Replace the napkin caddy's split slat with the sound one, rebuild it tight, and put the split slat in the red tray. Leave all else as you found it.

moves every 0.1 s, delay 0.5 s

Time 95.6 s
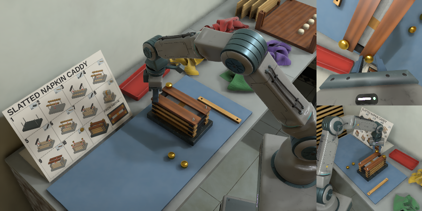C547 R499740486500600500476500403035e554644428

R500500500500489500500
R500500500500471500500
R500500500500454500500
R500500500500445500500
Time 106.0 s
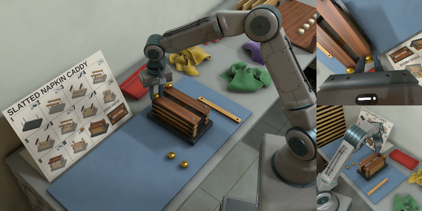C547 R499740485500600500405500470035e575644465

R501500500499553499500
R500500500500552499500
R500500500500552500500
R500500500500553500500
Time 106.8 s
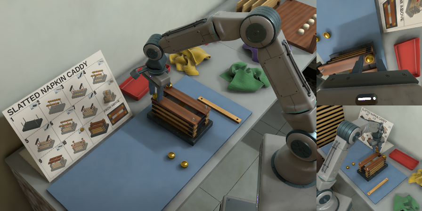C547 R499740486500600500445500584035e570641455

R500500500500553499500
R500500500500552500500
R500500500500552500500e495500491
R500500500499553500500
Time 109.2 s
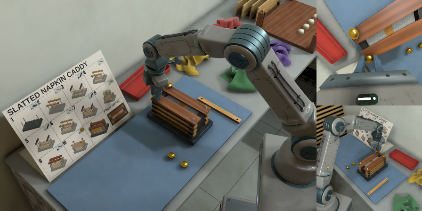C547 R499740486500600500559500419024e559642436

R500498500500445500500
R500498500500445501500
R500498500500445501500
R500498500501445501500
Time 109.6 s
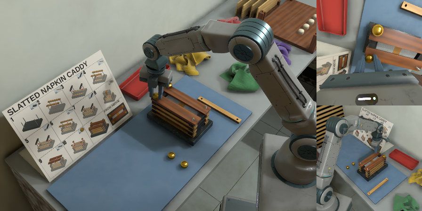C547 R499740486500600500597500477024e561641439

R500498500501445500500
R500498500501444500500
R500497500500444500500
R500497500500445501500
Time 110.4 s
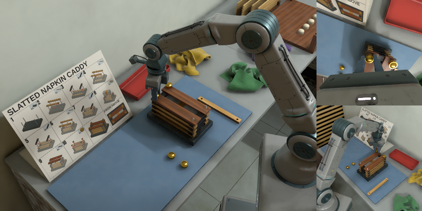C547 R499740486500600500518500598024e568641450

R500497499501445501500
R500500500501445500500
R500501500500445500500
R500500500500445500500
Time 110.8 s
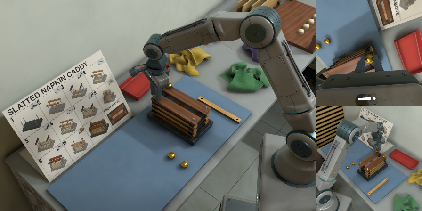C547 R499740486500600500433500575024e572642457

R500499499500449501500
R500500499500467501500
hold
hold
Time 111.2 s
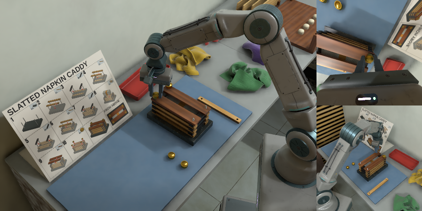C547 R499739486500600501401500513024e574643461

hold
R500490500
R498481498500503500500
R490482489500520499500
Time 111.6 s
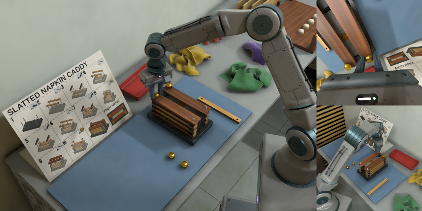C547 R499739486500600500416500446024e577645467

R479492479499539499500
R473502475499549499500
R473509474500550500500
R476518476500550500500
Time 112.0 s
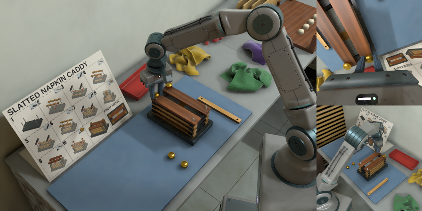C547 R499738486500600500415500447024e577644466

R479525479500551500500
R483531484499551500500
R487534487499551500500
R491537491500551500500
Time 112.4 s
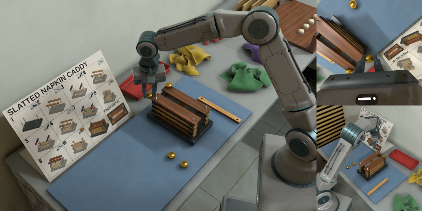C547 R491733479500600500400500491024e571644460

R494538493500550499500
R496538496500549500500
R498535499500544500500
R500528500500528500500
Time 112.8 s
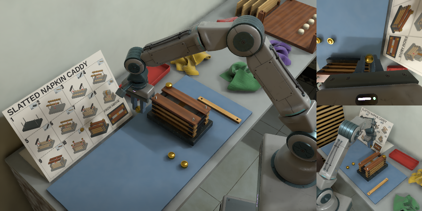C547 R481745469500600500426500568024e557649452

R500519500500512500500
R500509499
hold
R501500500500500500500
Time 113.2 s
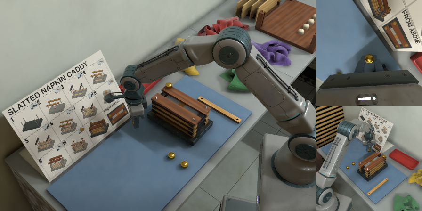C547 R479761467500600500490500599024e549656447

hold
R500500501500500500518
hold
R500500500
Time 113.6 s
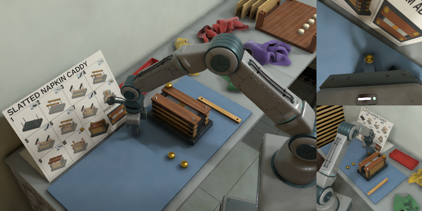C547 R479768467500600500508500600024e546658446

hold
R500498500500502500500
R500488500499510500500
R501476501499520500500
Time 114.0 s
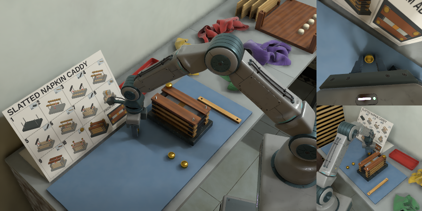C547 R479768467500600500508500600042e547658446

R502468502500535500500
R503467503500547500500e509484486
R504467504500553500500
R507467508499554499500
R510468510499554499500
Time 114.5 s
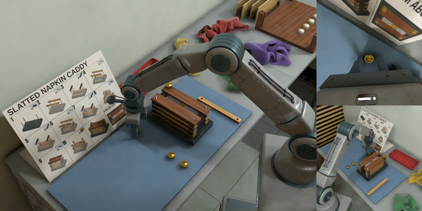C547 R479766467500600500514500599042e547657446

R512470513500554500500
R514473516500554500500
R517476519500554500500
R519480521500554500500
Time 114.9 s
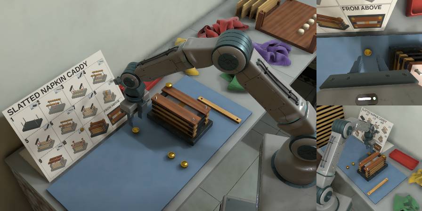C547 R480751468500600500576500565042e552649438

R521484522499553500500
R522487524499553500500
R522490525500554499500
R523492525500554499500
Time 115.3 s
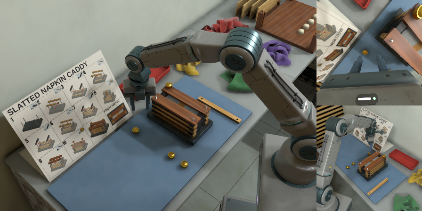C547 R485740473500600500600500501042e555645434

R524494525500554500500
R524497526500554500500
R523499525500553500500
R522503524500551500500
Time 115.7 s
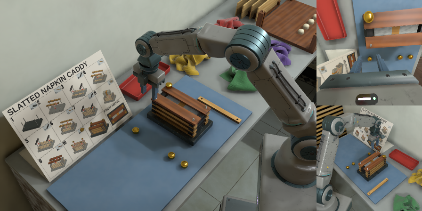C547 R495732484500600500564500423042e558641432

R519505521500546500500
R512507513500528500500
R504507504500510500500
R501505500
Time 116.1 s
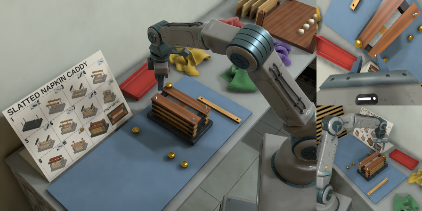C547 R505730494500600500489500401042e558641432

R500503500
hold
hold
hold
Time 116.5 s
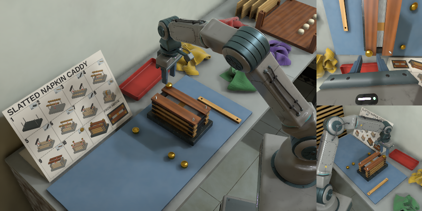C547 R511732501500600500441500419042e557643432

hold
hold
R500509499
R501517499
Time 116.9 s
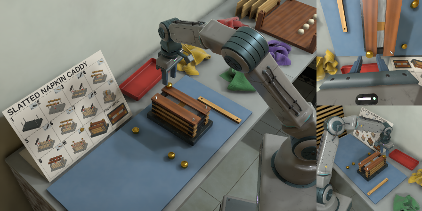C547 R511733501500600500440500420042e556643432

R500519499500500499500
R500514500
R500508500
hold
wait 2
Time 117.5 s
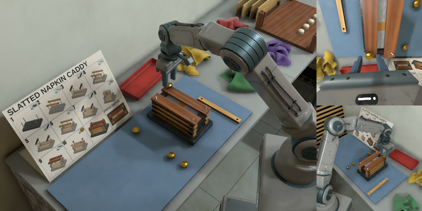C547 R511738501500600500440500420042e554645433

R500500500500496500460
R500500500500489500460
R500499500500472500460
R500499500500454500500
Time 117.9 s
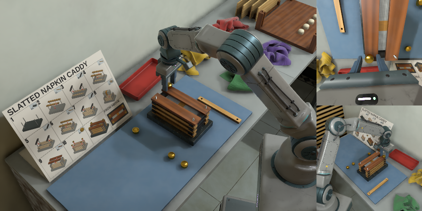C547 R511741501500600500440500420042e553646433

R500499500500445500500
R500499500500443500500
R500499500500443500500
R500499500500443500500
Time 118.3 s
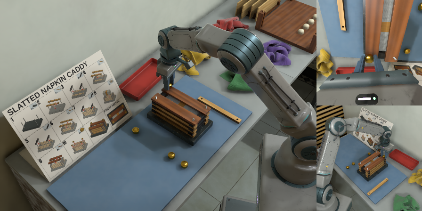C547 R511741501500600500450500413026e554645434

R500499499500443500500
R500499499500443500500
R500499499500443500500
R500499499500443501500
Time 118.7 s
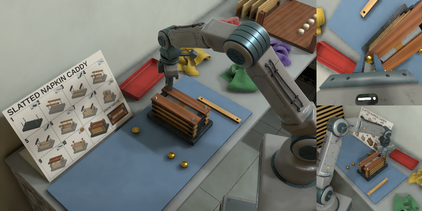C547 R511741501500600500537500407026e560642439

R500499499500443501500
R500499499500443500500
R500499499500443500500
R500499499500444500500
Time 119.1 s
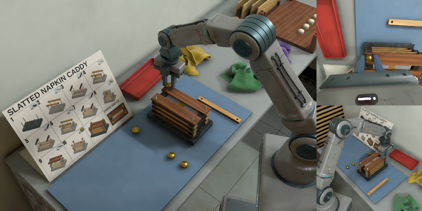C547 R511741501500600500594500465026e564641444

R500499499500444500500
R500499499500443501500
R500499499500443501500
R500498499501443501500
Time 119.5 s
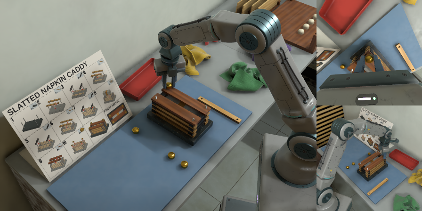C547 R511741501500600500589500546026e568640449

R500498499501443500500
R500498499500443500500
R500498499500443500500
R500498499501443501500
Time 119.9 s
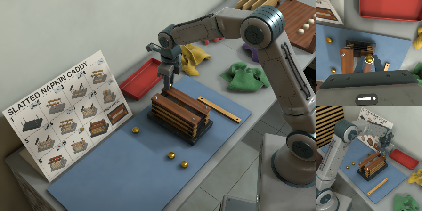C547 R511741501500600500535500593026e571640453

R500498499501444501500e512502515
R500498499500444501500
R500498499500443501500
R500498499501447501500
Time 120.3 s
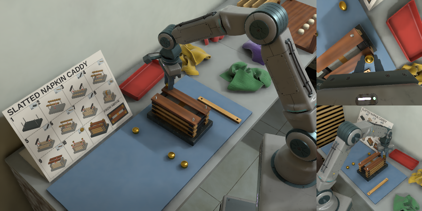C547 R511741501500600500454500589026e575640458

R500498499501466501500
hold
hold
hold
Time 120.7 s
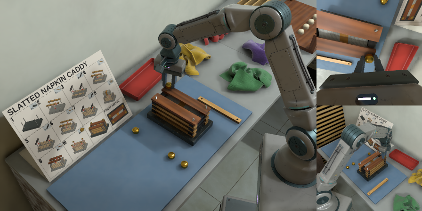C547 R511741501500600500401501516026e580642465

R500498499500504500510
R500498499500511500509
R500499500499529500500
R500501500499547500500
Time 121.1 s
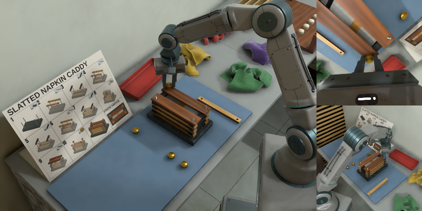C547 R512741501500600500401500486026e582642467

R500501500500556500500
R500500500500557500500
R500500500500557500500
R500500500499557500500
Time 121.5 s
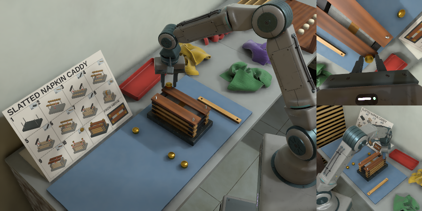C547 R511740501500600500400501505035e581642466

R500500500499556500500
R500500501500556500500
R500500500500557500500
R500500500499557500500
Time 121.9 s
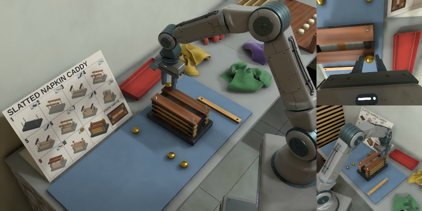C547 R511740501500600500429500570035e578641462

R501500500499557500500
R500500500499557500500
R500500500500557500500
R500500500500556499500
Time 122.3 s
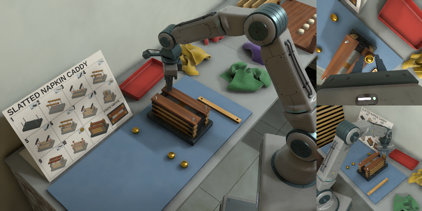C547 R511740501500600500504500600035e574640456

R500500500499556500500
R500500500499557500500
R501500500500557500500
R500500500500557500500
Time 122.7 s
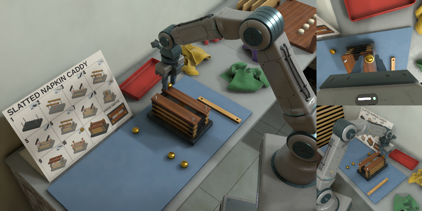C547 R511740501499600500577501564035e570639451

R500500500500557500500
R500500500500557500500e491503491
R500500500500556500500
R500500500500556500500
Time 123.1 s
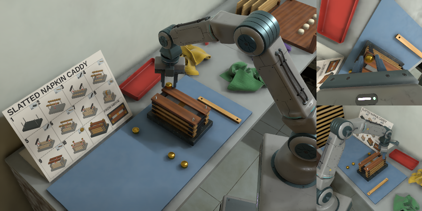C547 R512740501500600500597500476035e565640445

R500500500500557500500
R500501500500557500500
R501500500500557500500
R500500500500553501500
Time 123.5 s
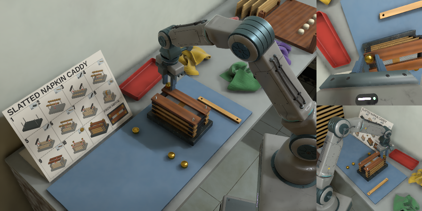C547 R511740501500600500556500417035e562641441

R500500500500534501500
hold
hold
hold
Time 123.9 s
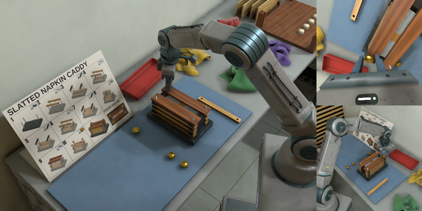C547 R511740501500600500476500403035e557643436

R500500500500496499465
R500500500500489500500
R500500500500471500500
R500500500500454500500
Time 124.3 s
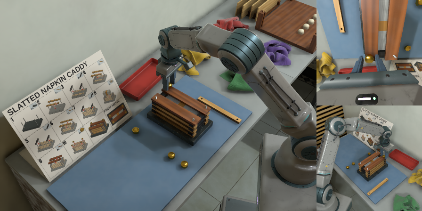C547 R511740501500600500440500420035e554645433

R500500500500445500500
R499500500500443500500
R499500500500443500500
R499500500500443500500
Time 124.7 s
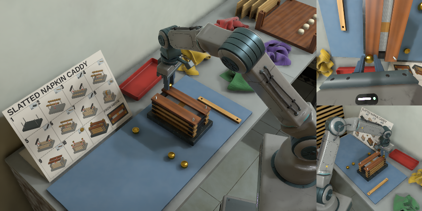C547 R512740501500600500450500413026e554645434

R499500499500443500500
R499500499500443500500
R500500499500443500500
R500500499500443500500
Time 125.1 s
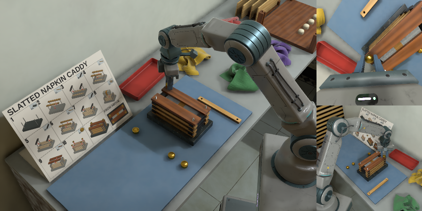C547 R512740501500600500527500404026e559642438

R500500499500443501500
R500499499500443501500
R500499499500443500500
R500499499500443500500
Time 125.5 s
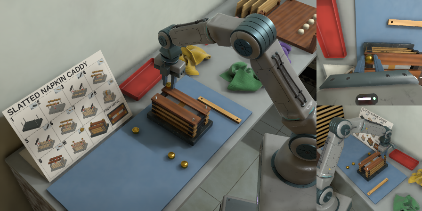C547 R512740501500600500590500456026e563641444

R500499499500444500500
R500499499500444500500
R500499499500443501500
R500499499501443501500
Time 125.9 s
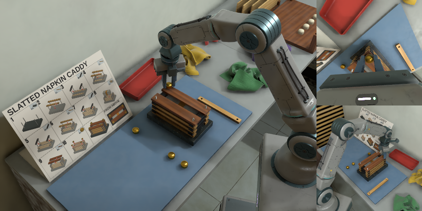C547 R511740501500600500593500537026e568640448

R500499499501443501500
R500499499500443500500
R500499499501443500500
R500499499501443500500
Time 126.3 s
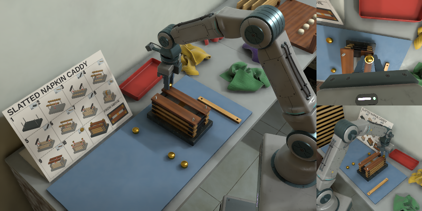C547 R511740501500600500536500593026e571640453

R500499499501443500500
R500499499500444501500
R500499500500444501500
R500499500500447501500
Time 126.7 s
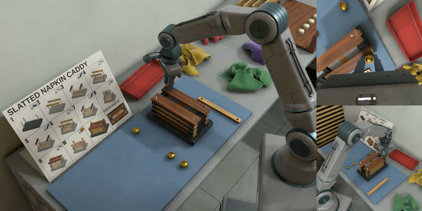C547 R511740501500600500454500589026e575640458

R500499500501466501500
hold
R500499500500498501500
hold
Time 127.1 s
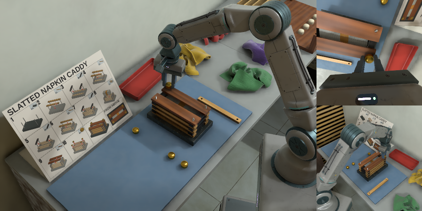C547 R511740501500600500404501526026e579641463

hold
R500499500500504501510
R500499500500511500500
R500499500500529500500
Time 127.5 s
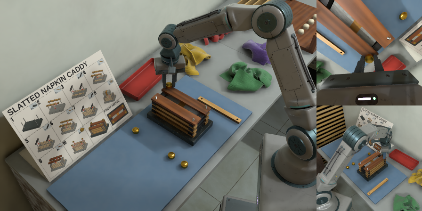C547 R512740501501600500401500486026e581642466

R500500500500546500500
R500500499500555500500
R500500500499557500500e493498490
R500500500499557500500
R500500501500557500500
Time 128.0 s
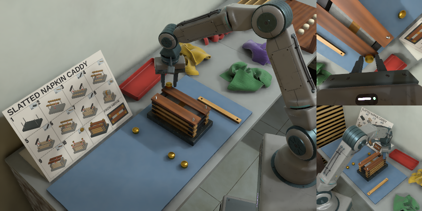C547 R511740501501600500400501497036e580642465

R500500499500557500500
R500500499499557500500
R500500501499557500500
R500500501500556500500
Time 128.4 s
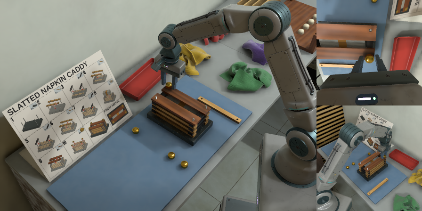C547 R511740501500600500429500570036e577640460

R500500500500556500500
R500500499499557500500
R500500500499557500500
R500500500499557500500
